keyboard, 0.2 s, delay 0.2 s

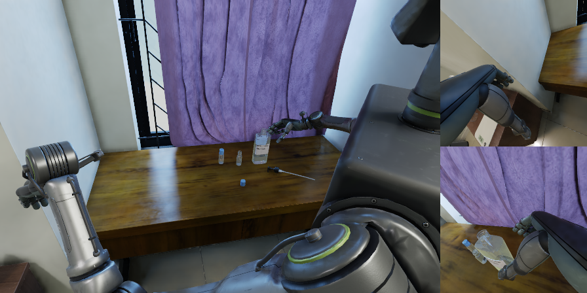R 334 713 1236, -71 67 -20, -27 0 96, 102, tips 18 -4 148, 25 116 150, 5 116 149, -15 115 145, -33 116 126. L -402 526 476, 0 100 0, 84 0 -54, 114, tips 18 13 147, 25 -124 148, 5 -124 149, -15 -125 145, -33 -123 122. Camera 1638, 2 54 84, 100 -4 0

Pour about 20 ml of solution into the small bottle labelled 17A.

R> a17 f16 s5 e1 x10 thumb 0 3 -1 index 0 -5 0 middle 0 -4 0 ring 0 -5 0 little 0 -6 3
